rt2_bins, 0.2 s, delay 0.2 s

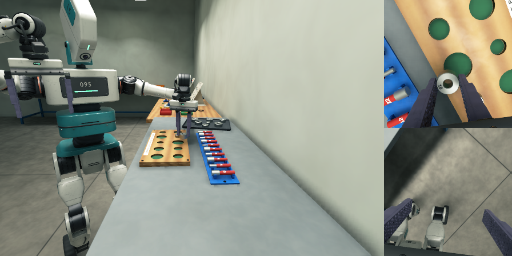R 421 -160 226, 0 0 -100, 0 -100 0, 128. L 449 368 65, -1 0 -100, -76 -65 1, 39. Base. Camera 1215 -134 367, -78 56 -29, 58 81 2

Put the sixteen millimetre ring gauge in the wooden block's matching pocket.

0 128 128 128 128 128 128 0 145 109 124 128 128 128 195 128 128 128
